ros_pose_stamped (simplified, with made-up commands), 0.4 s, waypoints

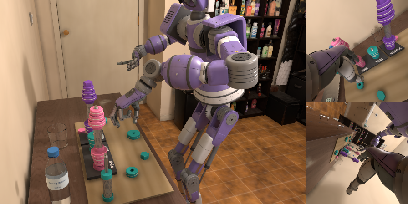R 328 -352 204, 94 30 -15, -30 95 0, 96, tips 15 -12 123, 21 106 124, 4 106 125, -13 107 122. L 468 281 189, 0 0 -100, -100 -1 0, 48, tips 15 -15 125, 24 -78 126, 6 -79 125, -10 -40 66. Base. Camera 666 1133 677, -30 -85 -42, -95 32 3
right_pose: {position: {x: 0.3284, y: -0.3523, z: 0.2041}, orientation: {x: -0.114, y: 0.748, z: 0.100, w: 0.646}}
right_gripper: {position: 0.0960}
right_thumb: {thumb_x: 0.0149, thumb_y: -0.0121, thumb_z: 0.1231}
right_index: {index_x: 0.0211, index_y: 0.1057, index_z: 0.1242}
right_middle: {middle_x: 0.0039, middle_y: 0.1063, middle_z: 0.1253}
right_ring: {ring_x: -0.0125, ring_y: 0.1067, ring_z: 0.1216}
left_pose: {position: {x: 0.4678, y: 0.2810, z: 0.1894}, orientation: {x: -0.711, y: 0.703, z: -0.001, w: 0.001}}
left_gripper: {position: 0.0483}
left_thumb: {thumb_x: 0.0152, thumb_y: -0.0154, thumb_z: 0.1246}
left_index: {index_x: 0.0236, index_y: -0.0785, index_z: 0.1256}
left_middle: {middle_x: 0.0063, middle_y: -0.0789, middle_z: 0.1250}
left_ring: {ring_x: -0.0099, ring_y: -0.0404, ring_z: 0.0661}
base: {forward: 0.0000, left: 0.0000, turn_left: 0.000}

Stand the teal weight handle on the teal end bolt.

right_pose: {position: {x: 0.3285, y: -0.3523, z: 0.2041}, orientation: {x: -0.114, y: 0.748, z: 0.099, w: 0.646}}
right_thumb: {thumb_x: 0.0149, thumb_y: -0.0120, thumb_z: 0.1231}
right_ring: {ring_x: -0.0126, ring_y: 0.1067, ring_z: 0.1216}
left_pose: {position: {x: 0.4648, y: 0.3675, z: 0.2141}, orientation: {x: -0.711, y: 0.704, z: 0.001, w: -0.001}}
left_gripper: {position: 0.0501}
left_thumb: {thumb_x: 0.0150, thumb_y: -0.0143, thumb_z: 0.1247}
left_index: {index_x: 0.0238, index_y: -0.0790, index_z: 0.1256}
left_middle: {middle_x: 0.0062, middle_y: -0.0794, middle_z: 0.1249}
left_ring: {ring_x: -0.0099, ring_y: -0.0405, ring_z: 0.0663}
